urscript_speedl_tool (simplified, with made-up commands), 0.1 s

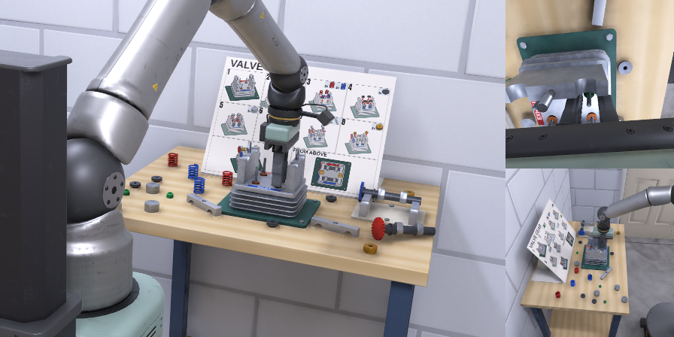R 89 465 1449, 0 100 0, -28 0 -96, 19. Camera 545, 2 29 96, 100 -8 0

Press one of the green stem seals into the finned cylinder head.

speedl(in_tool([0.000, -0.008, -0.010, 0.00, 0.00, 0.00]), a=5)
rq_move(254)
